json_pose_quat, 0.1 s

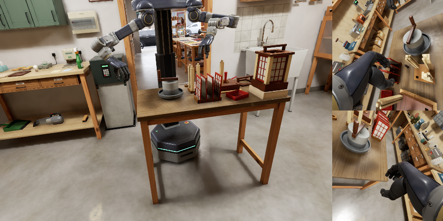R 406 -508 1003, 0 0 -100, 64 77 0, 43, tips 15 18 124, 21 76 125, 4 77 125, -12 77 122, -27 79 109. L 445 61 1061, 8 1 -100, -39 92 -2, 44, tips 15 -17 124, 24 -76 125, 6 -76 125, -10 -40 66, -21 -39 59. Base. Camera 1555 -679 1303, -84 32 -43, 39 92 -8
{"right": {"position": [0.406, -0.508, 1.003], "rotation": [0.001, -0.340, -0.940, -0.002], "gripper": 0.043, "thumb": [0.015, 0.018, 0.124], "index": [0.021, 0.076, 0.125], "middle": [0.004, 0.077, 0.125], "ring": [-0.012, 0.077, 0.122], "little": [-0.027, 0.079, 0.109]}, "left": {"position": [0.445, 0.061, 1.061], "rotation": [0.041, -0.197, 0.979, -0.003], "gripper": 0.044, "thumb": [0.015, -0.017, 0.124], "index": [0.024, -0.076, 0.125], "middle": [0.006, -0.076, 0.125], "ring": [-0.010, -0.040, 0.066], "little": [-0.021, -0.039, 0.059]}, "base": [0.000, 0.000, 0.000]}

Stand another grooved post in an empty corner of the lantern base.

{"right": {"position": [0.406, -0.508, 1.004], "middle": [0.004, 0.076, 0.125], "little": [-0.027, 0.078, 0.109]}, "left": {"position": [0.423, 0.032, 1.055], "rotation": [0.022, -0.057, 0.998, -0.011], "little": [-0.021, -0.039, 0.060]}}
